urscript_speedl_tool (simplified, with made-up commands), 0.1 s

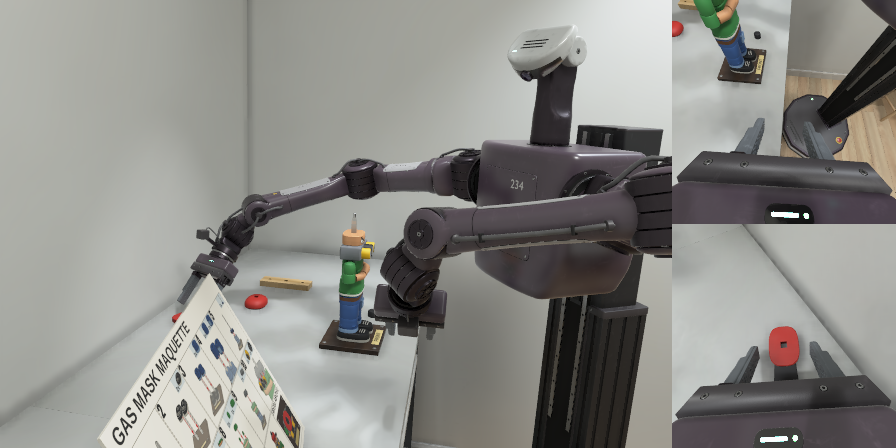R -329 499 1272, -42 72 -55, -79 0 61, 72. L 143 393 904, 14 72 68, 98 0 -21, 55. Base. Camera 536, 1 22 97, 100 -3 0

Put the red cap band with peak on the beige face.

right: speedl(in_tool([0.004, -0.001, 0.072, 0.00, 0.00, 0.00]), a=5)
right: rq_move(87)
left: speedl(in_tool([0.000, 0.000, 0.000, 0.00, 0.00, 0.00]), a=5)
left: rq_move(128)
set_base([0.000, 0.000, 0.00])
